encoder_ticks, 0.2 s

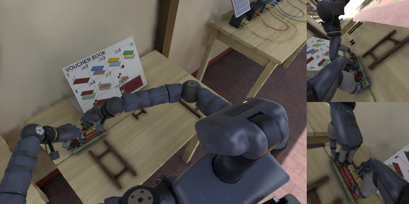R joints 82 -8 -94 71 -119 53 -134, 521 232 55, -4 8 -100, 73 68 2, 36, tips 13 21 123, 21 72 125, 4 73 124, -12 75 122, -27 77 109. L joints 69 75 -77 98 119 -63 -64, 470 320 65, 2 -4 -100, -23 97 -5, 29, tips 15 -25 125, 24 -68 125, 6 -69 125, -10 -40 66, -22 -39 60. Torso joints 619. Base. Camera -34 313 928, 52 -37 -77, -47 -88 10
2983,1962,978,2858,693,2647,529,36,13,21,123,21,72,125,4,73,124,-12,75,122,-27,77,109,2837,2898,1172,3163,3404,1334,1316,29,15,-25,125,24,-68,125,6,-69,125,-10,-40,66,-22,-39,60,619,0,0,2048

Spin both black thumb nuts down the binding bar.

2959,1959,961,2842,672,2624,535,34,15,24,124,21,72,125,4,73,125,-12,75,122,-27,77,109,2851,2798,1191,2994,3409,1269,1266,28,15,-25,125,24,-68,125,6,-68,125,-10,-40,66,-21,-39,60,618,0,0,2048
